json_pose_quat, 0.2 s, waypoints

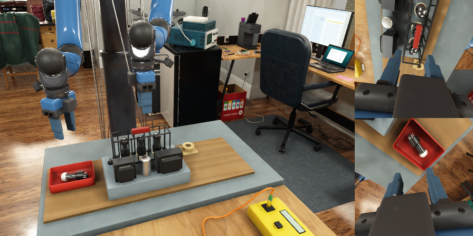R 560 -316 191, 0 1 -100, 73 -69 -1, 46. L 612 -70 260, 1 0 -100, -100 6 0, 46. Base. Camera 1378 -296 634, -81 36 -46, 40 92 2
{"right": {"position": [0.560, -0.316, 0.191], "rotation": [0.004, -0.918, -0.397, 0.000], "gripper": 0.046}, "left": {"position": [0.612, -0.070, 0.260], "rotation": [0.002, -0.686, 0.727, -0.001], "gripper": 0.046}, "base": [0.000, 0.000, 0.000]}

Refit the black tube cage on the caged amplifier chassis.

{"right": {"position": [0.560, -0.315, 0.191]}, "left": {"position": [0.626, -0.032, 0.274], "rotation": [-0.001, -0.687, 0.727, 0.000], "gripper": 0.070}, "base": [0.000, 0.000, -0.001]}
